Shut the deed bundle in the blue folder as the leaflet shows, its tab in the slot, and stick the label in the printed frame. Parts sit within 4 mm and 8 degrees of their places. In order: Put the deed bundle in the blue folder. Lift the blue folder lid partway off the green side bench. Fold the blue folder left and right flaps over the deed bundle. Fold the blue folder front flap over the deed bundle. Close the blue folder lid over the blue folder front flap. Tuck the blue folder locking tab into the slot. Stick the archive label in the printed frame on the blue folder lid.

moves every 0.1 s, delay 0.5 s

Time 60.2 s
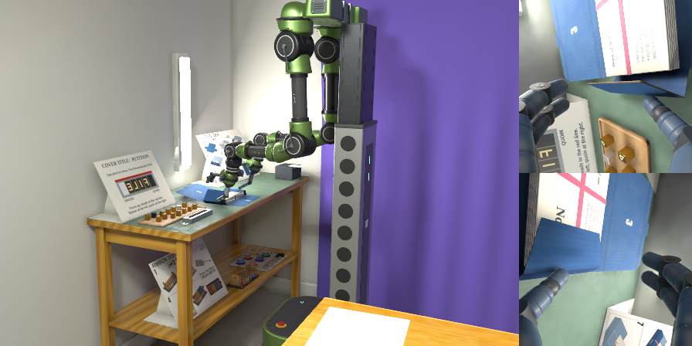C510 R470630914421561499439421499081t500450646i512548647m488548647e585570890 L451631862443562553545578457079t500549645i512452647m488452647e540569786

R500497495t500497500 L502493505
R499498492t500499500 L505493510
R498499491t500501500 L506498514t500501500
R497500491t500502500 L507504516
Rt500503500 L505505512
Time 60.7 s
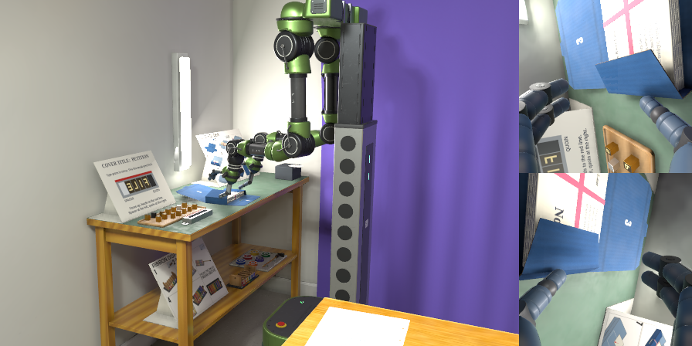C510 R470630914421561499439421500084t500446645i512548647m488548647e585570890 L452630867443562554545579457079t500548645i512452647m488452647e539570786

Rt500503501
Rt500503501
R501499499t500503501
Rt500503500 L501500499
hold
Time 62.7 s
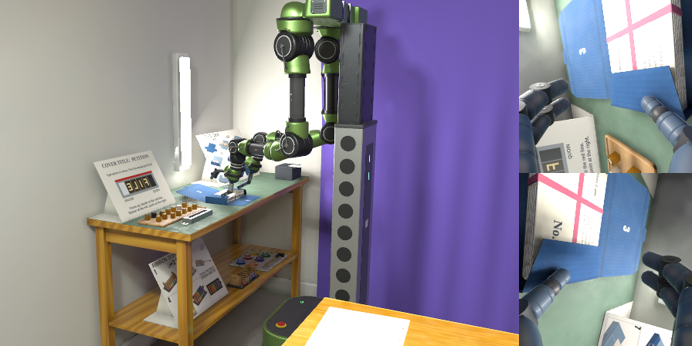C510 R470629913421561499439421500079t500451645i512548647m488548647e585570890 L453629870443562554545579458079t500549646i512452647m488452647e538570787

R504524507 L498524493
R502518501t500501500 L500517499
hold
R501502499 L501502499
hold
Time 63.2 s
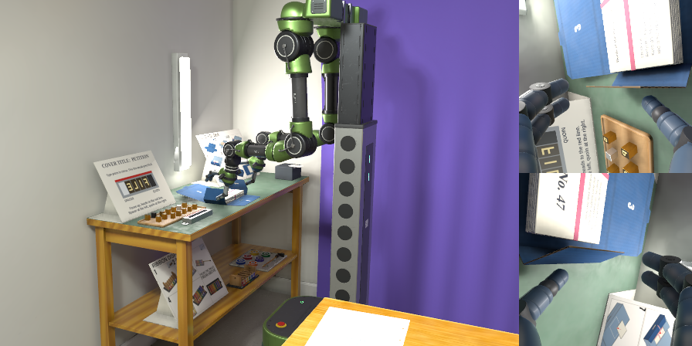C510 R474632925421561499439421500081t500450645i512548647m488548647e585570889 L449633858443562554545579458080t500550646i512452647m488452647e541569785

L501500499
R500500498 L501500501
R498500493 L503500507
R497500488501500499500 L506500514
R496500486 L507497516
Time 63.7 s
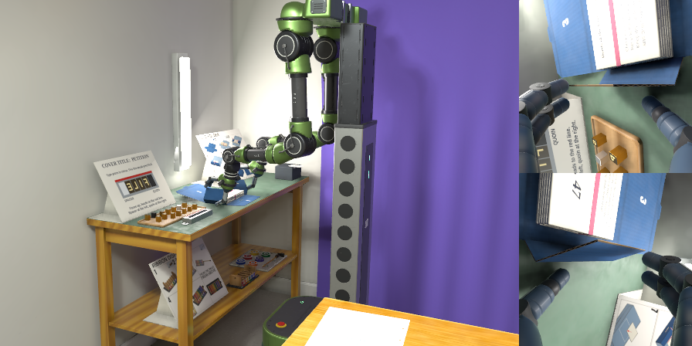C510 R474637925421561499439421500080t500451646i512548647m488548647e584570890 L448637858442561554545579458080t500550646i512452647m488452647e541569786

R497499488 L507495515
R498499491 L506492512
R499499494 L505492510
R499500495 L505493509t500499500
R499500496 L504494507t500499500
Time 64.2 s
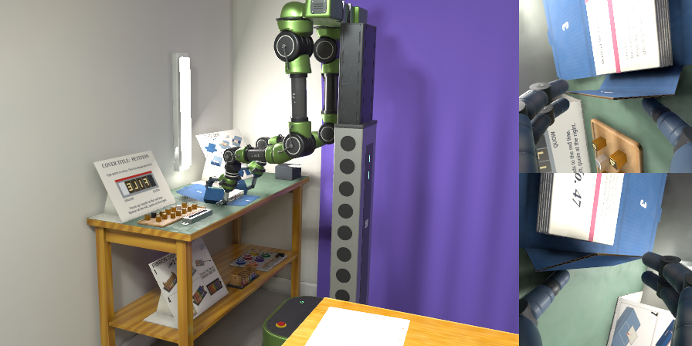C510 R473637922422562499438422499080t500451646i512548647m488548647e584570890 L450637861442562554545579458080t500550646i512452647m488452647e540570786

L503496506
R500499497 L502497505
R500499497 L502498504
R500499497 L502498504t500498500
L502498504
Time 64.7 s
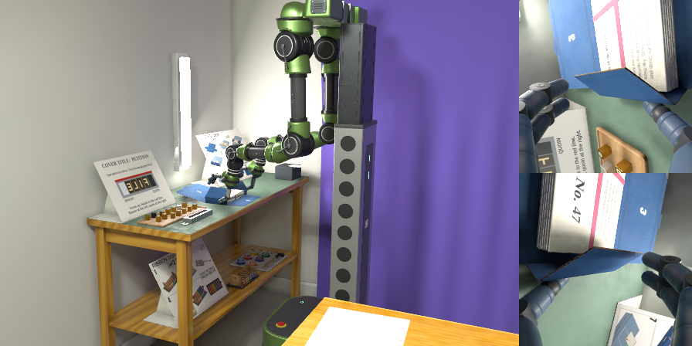C510 R472637919422562500438422499080t500451646i512548647m488548647e584570890 L452635866442562554545579458080t500550646i512452647m488452647e539570786

L502498504
L502498503t500497500
hold
R500500498 Lt500496500
hold
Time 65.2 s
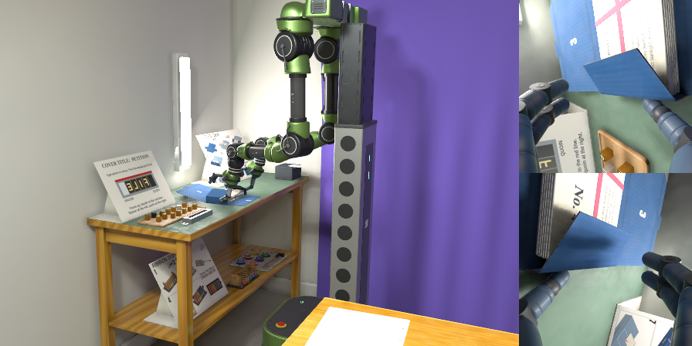C510 R472637919422562500438422499080t500451645i512548647m488548647e584570890 L452634868442562554545579457081t500550645i512452647m488452647e538570787

hold
Lt500496500
hold
L501499502t500495500
L501498503
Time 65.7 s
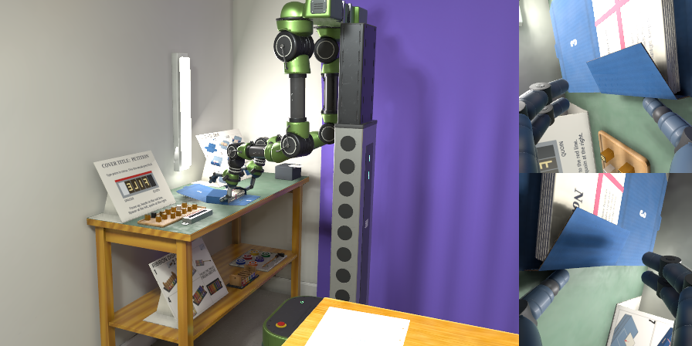C510 R472637919422562500438422498080t500451645i512548647m488548647e584570890 L453634868442562553545579457081t500550645i512452647m488452647e538570787

hold
L501498503
hold
R501500499 L501499501t500497501
R501499500499500501500t500501500 L500500499t500498501
R502499502 L500500497
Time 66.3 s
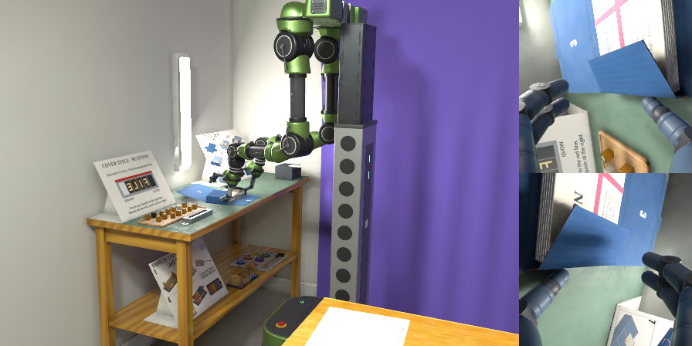C510 R472637919422562500438422498080t500451645i512548647m488548647e584570890 L453634868443562553544579457079t500549645i512452647m488452647e538570787

R502498503 L499500496
R502495503 L500497496t500500501
R502490501 L500492498t500501500
R501485499 L501489500t500502500
R500482497 L502487501t500501499
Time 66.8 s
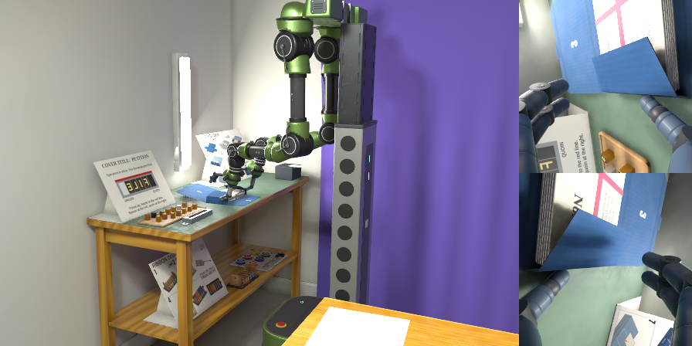C510 R472637919422562499438422498080t500451645i512548647m488548647e584570890 L453634868443562554545579457077t500547646i512452647m488452647e538570787

R499482497 L502488502t500501499
R499484497 L502489503t500501499
R498487494 L503493507
R497491489 L505496511t500501500
R495496484 L506500514t500501500
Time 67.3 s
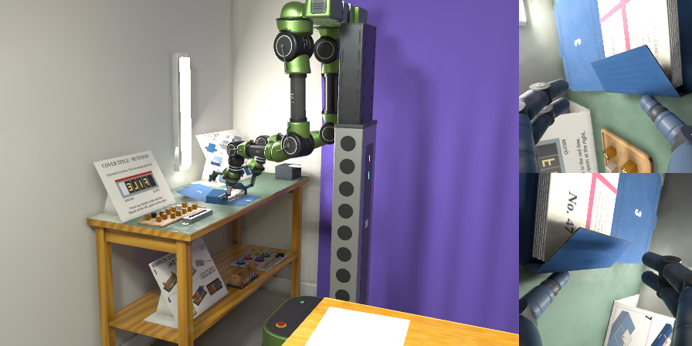C510 R473632919421562499438421499080t500451645i512548647m488548647e585570890 L453630868442562554545579458078t500548646i512452647m488452647e539570786

R494503483t500499500 L506504514
R495506486 L505505511
Lt500501500
R500501496
hold
